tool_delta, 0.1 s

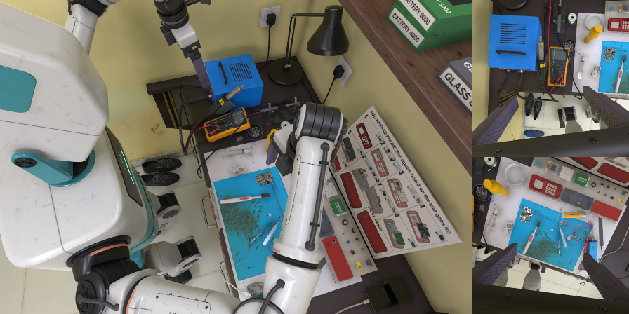R 134 578 218, 0 100 0, 46 0 -89, 128. L -111 547 576, 15 98 8, 46 0 -89, 128. Base. Camera 898, 1 89 45, 100 -2 0

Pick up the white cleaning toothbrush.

R500499499500500500500 L499499500500500500500 B498500452
